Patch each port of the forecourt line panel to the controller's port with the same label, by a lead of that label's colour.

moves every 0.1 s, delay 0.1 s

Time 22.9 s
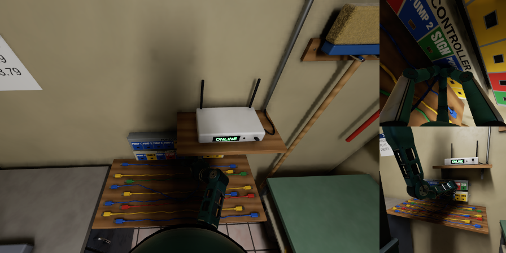C547 R510689370499548588586456525005t500485651i502501650m486508651e502647263

Rt499519489i495495497m519480484
R500502503t499520489i495495497m519480484
R500502501t499515492i496496498m515484489
R500502499t500505498i499499499m505494497
R501502498t500499500i501500500m499500500
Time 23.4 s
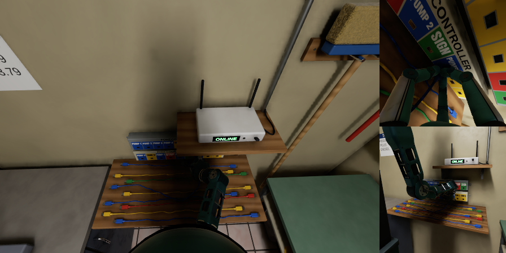C547 R510689369500548588586456525006t500485651i502501650m486508651e502648262

R501503496t500499500i501501500
R500503494t500499500i502501500m499501500
R500502491t500499499i502501499m498501499
R500501488i501500499m499500499
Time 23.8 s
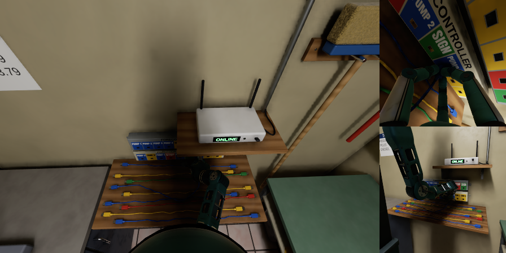C547 R510690368500548588586456525011t500483652i505503651m484509651e502648260

R500498490500499500500t500492500i510506500m494504500
R499495492500498500500t500492501i515509502m494503501
R494487489499495500500t500495501i514508502m496502501
R487481483498491500500t500499501i509505502m499501501
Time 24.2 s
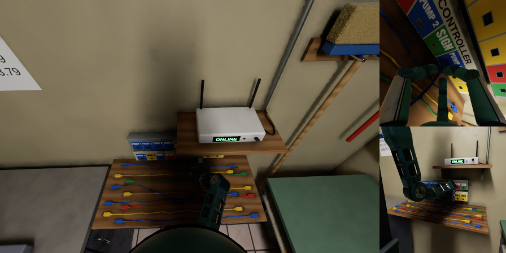C547 R510688364498548588586456526025t500476651i512507650m480512651e501649257

R478482480497486501500
R470489480496484501500
R463496482495483500500
R458502482495482500500
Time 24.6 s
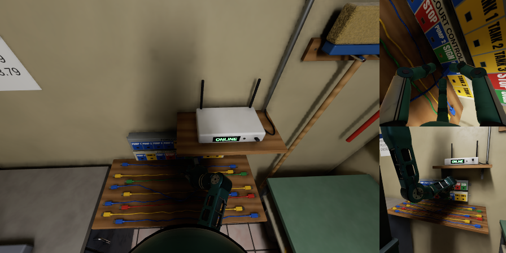C547 R501682356483552584581458542033t500475652i521512652m478512652e500649254

R454506483495482500500
R452509484495483500500
R453510486496483499500
R453511487496483499500
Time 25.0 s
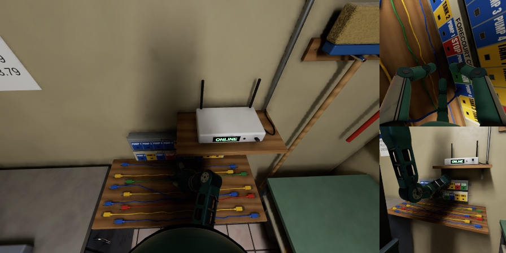C547 R482683349464557574568461563033t500475652i521512652m478512652e498649254

R453511488495483499500
R454511490495483499500
R455511493496483498500
R456511495496483498500
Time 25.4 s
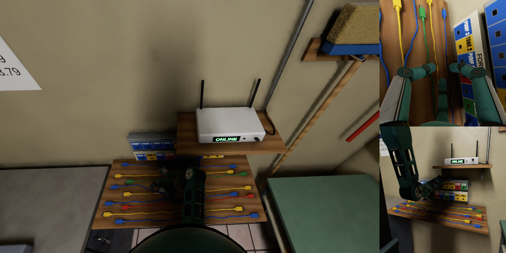C547 R462687344449562559550465579033t500475652i521512652m478512652e496649258

R458510498496483497500
R460508500496483497500
R463508503496483496500
R465508506496483496500
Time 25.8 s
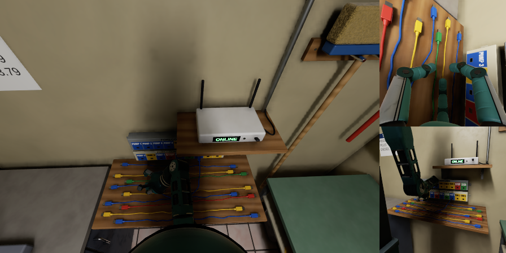C547 R444691342440568542528468591033t500475652i521512652m478512652e492646268

R469509509497484496500
R473510510498486497500
R481508508498491498500
R490505505499495499500
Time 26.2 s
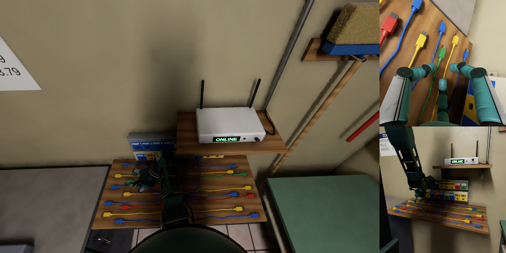C547 R431695345436572525505471596033t500475652i521512652m478512652e485639284

R497503502
hold
hold
hold
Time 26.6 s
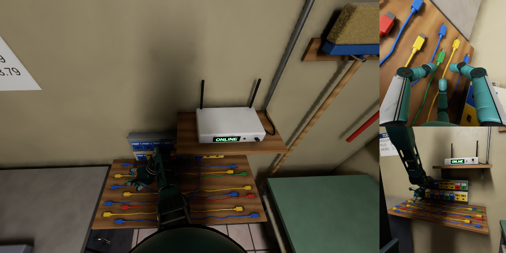C547 R428696346435573522501472596033t500475652i521512652m478512652e483636288

R498503500
R495504500501499499500
R487506501502496499500
R480509501504494499500
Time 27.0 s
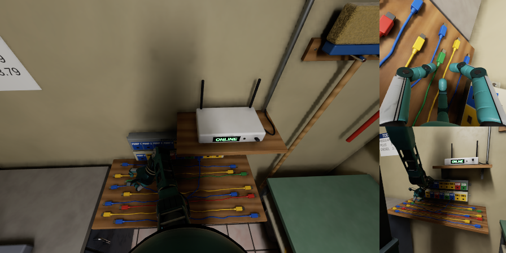C547 R427697346436573522500471596033t500475652i521512652m478512652e482636288

R477511501504493499500
R481513501504494499500
R487512502
R494512501
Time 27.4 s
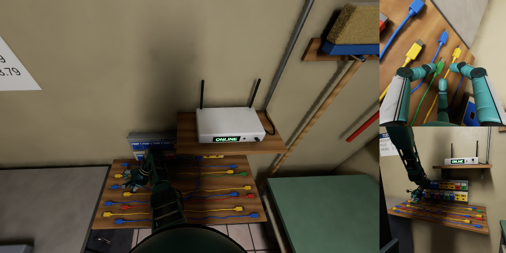C547 R419700346435573520491467594033t500475652i521512652m478512652e477631293

R498508501
R500506500500500499500t500502500i498499500m502499500
R500506501t500503501i496498500m504498500
R500507502t500503501
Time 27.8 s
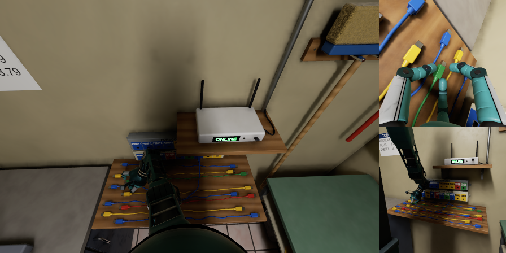C547 R417703347434573520490466594031t500477652i521512652m479512652e475629296

Rt500503501i496498500m504498500
Rt500503501i496498500m504498500
R500506504t500503501i496498500m504498500
R500506503t500498501i496497500m499500500
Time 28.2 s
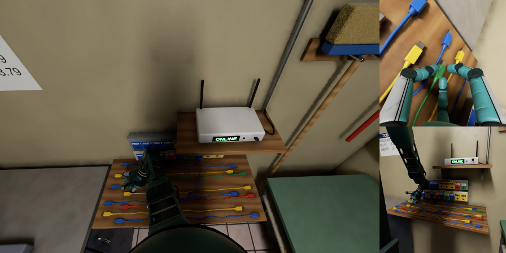C547 R417703347435573519490466594021t500482652i516509652m483510652e475629296

R500506503i496497500
Ri496497500
Ri495497500
Ri495497500
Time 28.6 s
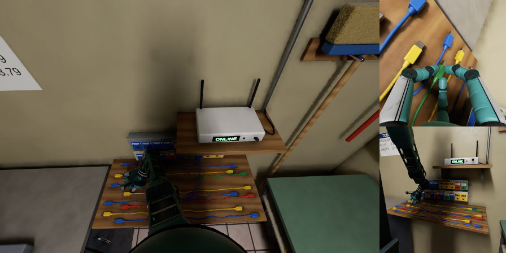C547 R417703347435573519490466594018t500483652i512507653m482510653e474628297

Ri495497500
Ri495497500
Ri495497500
Ri495497500
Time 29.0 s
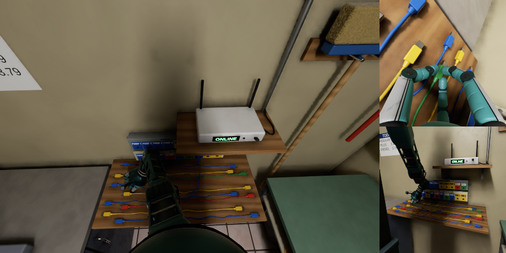C547 R417703347435573519490466594014t500482652i506503653m482510653e474628297

Rt500502500i495497497m504498499
Rt500506498i492495494m508495497
hold
hold
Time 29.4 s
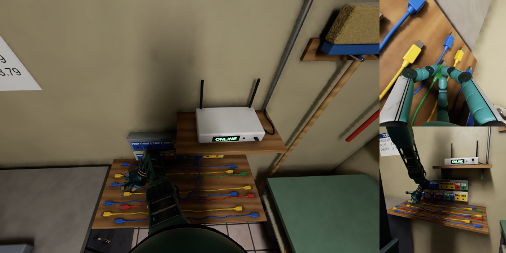C547 R417703347434573520490466593011t500483652i505503653m484509652e474628297

R501504501
R501502501
R500497501i492495495m506496497
R500491500t500506497i491495495m507496496
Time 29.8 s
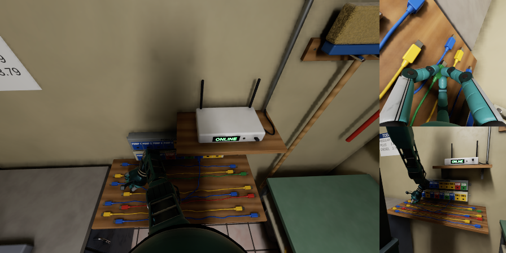C547 R417703347435573520490466593009t500483652i503502652m485509652e475629296

R501487500t500507497i492495495m508495496
R501486500i495497497
R500488500t500506498m507496497
R500492500
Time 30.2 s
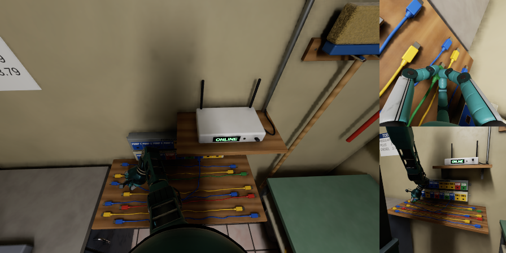C547 R418698347435573520490466593007t500483652i499499650m485508651e476631293

hold
hold
hold
hold
